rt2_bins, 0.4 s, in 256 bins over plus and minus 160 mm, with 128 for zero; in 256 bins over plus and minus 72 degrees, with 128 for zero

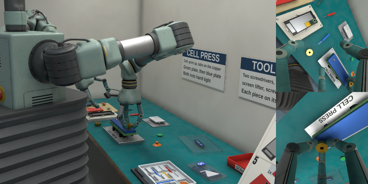R 432 -91 872, 0 0 -100, 100 -1 0, 23, tips 0 -20 146, 17 9 146, -17 10 147. L 478 146 935, 61 -10 -79, 71 -38 60, 93, tips 0 55 147, 48 -27 147, -47 -28 147. Base. Camera -510 -985 1290, 73 65 -22, 67 -74 1

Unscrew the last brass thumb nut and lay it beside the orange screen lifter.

0 128 128 140 128 128 160 240 128 128 128 128 128 128 128 128 128 128 128 128 128 128 128 86 128 128 128 128 128 128 128 128 128 128 128 128
